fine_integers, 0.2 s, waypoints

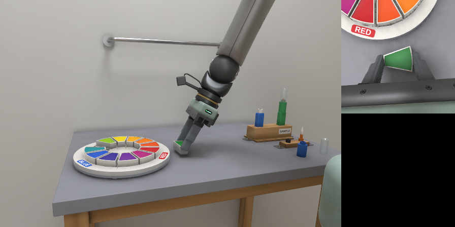R 504 230 812, 8 45 -89, 98 -17 0, 50. Camera -70 452 1009, 94 -30 -19, -30 -95 2
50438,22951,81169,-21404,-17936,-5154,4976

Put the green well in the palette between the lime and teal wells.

50459,23430,83233,-21090,-18234,-5071,3980
